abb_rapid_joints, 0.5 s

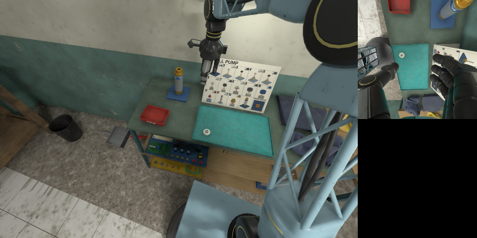R joints -23 21 10 91 -4 68 31, 631 335 328, -1 -1 -100, 100 4 -1, 82, tips 0 -59 176, 30 46 178, 0 46 178, -30 46 178. Torso joints 470. Camera 8 231 792, 55 22 -81, 37 -93 0
MoveAbsJ [-22.7,21.4,10.1,91.1,-4.1,68.3,31.4], vmax, fine, tool0;
g_MoveTo 82.1;
Set_thumb [0.0,-59.5,176.0];
Set_index [30.3,46.0,178.0];
Set_middle [0.0,46.0,178.0];
Set_ring [-30.3,46.0,178.0];
Set_torso [470.3];

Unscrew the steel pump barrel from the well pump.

MoveAbsJ [-33.4,30.7,1.8,79.5,-1.2,69.9,78.3], vmax, fine, tool0;
g_MoveTo 70.1;
Set_thumb [0.0,-50.7,176.0];
Set_index [30.3,43.3,178.0];
Set_middle [0.0,43.3,178.0];
Set_ring [-30.3,43.3,178.0];
